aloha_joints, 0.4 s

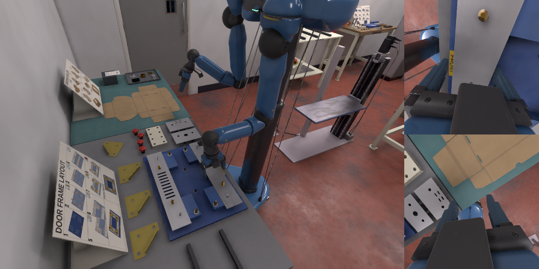R joints 20 -18 141 2 -103 -6, 349 -308 193, 33 -9 -94, -24 -97 1, 60. L joints 19 -14 112 -1 -107 81, 300 295 42, -16 -3 -99, 97 17 -16, 94. Torso joints 804. Base. Camera 553 952 861, -21 -74 -64, -97 25 3
[0.326, -0.242, 1.948, -0.023, -1.863, 1.415, 1.00, 0.358, -0.318, 2.462, 0.033, -1.798, -0.102, 0.64, 0.804, 0.000, 0.000, 0.000]

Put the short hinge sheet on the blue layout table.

[0.262, -0.235, 2.078, -0.036, -1.989, 1.343, 0.64, -0.014, -0.393, 2.332, -0.004, -1.790, -0.008, 0.64, 0.804, 0.000, 0.000, 0.000]
